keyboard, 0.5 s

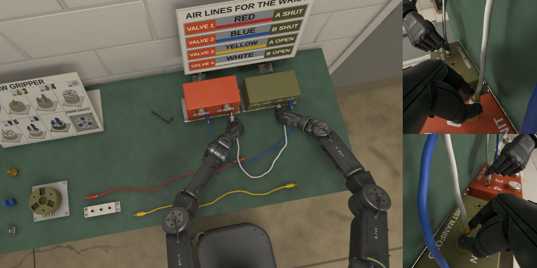R 325 1205 394, -15 54 83, -98 0 -18, 1, tips 14 31 104, 13 51 106, 6 38 52, -8 36 46, -18 35 43. L 127 1212 346, -15 54 83, -98 -1 -18, 3, tips 13 -29 104, 14 -51 106, 6 -38 53, -8 -37 47, -18 -35 43. Base. Camera 1263, 0 97 23, 100 0 0

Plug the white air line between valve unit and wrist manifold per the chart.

R> x1 L> a1 f1 w1 x3 thumb 2 0 0
